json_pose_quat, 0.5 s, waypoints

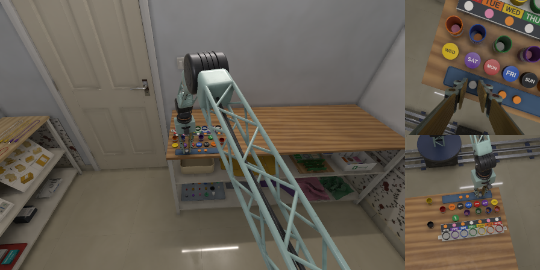R 973 255 29, 0 0 -100, 19 -98 0, 29. Camera 66 204 870, 78 -5 -62, -6 -100 0
{"arm": {"position": [0.973, 0.255, 0.029], "rotation": [0.000, -0.995, -0.098, 0.001], "gripper": 0.029}}

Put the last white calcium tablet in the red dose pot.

{"arm": {"gripper": 0.017}}
